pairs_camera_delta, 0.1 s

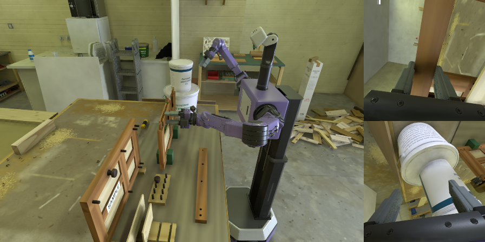R 168 -454 1746, -60 79 12, 18 28 -94, 94. L -78 -17 1139, -99 -5 9, 1 85 53, 39. Base. Camera 866, 0 -86 -51

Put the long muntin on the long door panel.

R: position x=+0 y=+0 z=+0 grip=+1 | L: position x=+0 y=+5 z=+4 rotation rx=-0.2 ry=+0.1 rz=+0.0 grip=-10 | base forward=+0 left=+0 turn_left=+0.0
